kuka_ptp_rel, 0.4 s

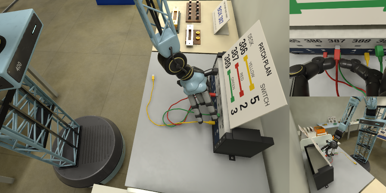R joints -4 59 -14 104 -15 -21 125, 854 -106 981, 61 -11 -79, -28 -95 -9, 6, tips 0 -17 159, 30 117 164, 0 12 161, -30 125 156. Torso joints 758. Camera 586 -493 1625, -2 55 -83, 99 -11 -9

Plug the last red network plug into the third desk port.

PTP_REL {A1 -2.82, A2 1.04, A3 -2.60, A4 -2.09, A5 3.26, A6 2.51, A7 -0.22}
GRIP(0.0)
SET_index({index_x 0.0, index_y 8.9, index_z -7.9})
